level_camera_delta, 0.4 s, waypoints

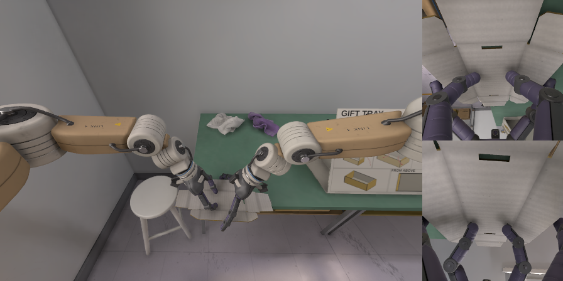R 36 457 261, -50 86 3, -3 1 -100, 126, tips 0 -89 137, 0 88 138. L 12 448 264, 50 86 -1, 4 0 100, 34, tips 0 26 146, 0 -25 147. Base. Camera 467, 0 61 79, 100 0 0

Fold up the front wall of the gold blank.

R504487501t500508504i500488507 L481456502500500501575t500534499i500463500 B499500500
